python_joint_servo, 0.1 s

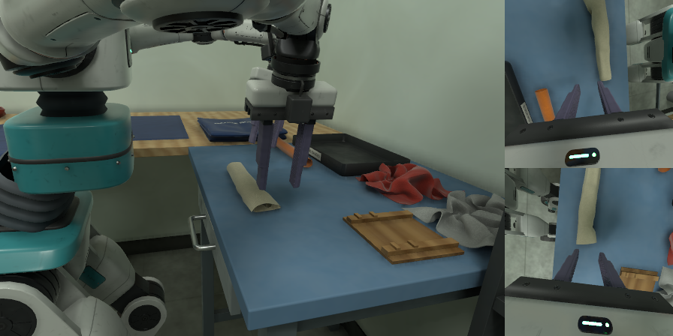R joints 105 66 -101 123 -77 79 -31, 376 -223 893, 1 21 -98, 100 -6 0, 49. L joints 102 18 -102 81 -63 87 -32, 443 43 897, -24 -8 -97, -97 5 24, 43. Torso joints 290. Base. Camera 163 -715 1087, 30 90 -31, 95 -31 3
right.servo_j([1.834, 1.145, -1.760, 2.142, -1.342, 1.378, -0.541])
right.gripper.move(0.049)
left.servo_j([1.787, 0.306, -1.780, 1.416, -1.095, 1.515, -0.560])
left.gripper.move(0.043)
torso.move(0.290)
base.move(0.000, 0.000, 0.000)

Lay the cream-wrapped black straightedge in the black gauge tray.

right.servo_j([1.835, 1.160, -1.757, 2.129, -1.337, 1.388, -0.568])
left.servo_j([1.799, 0.297, -1.783, 1.461, -1.112, 1.490, -0.511])
left.gripper.move(0.046)
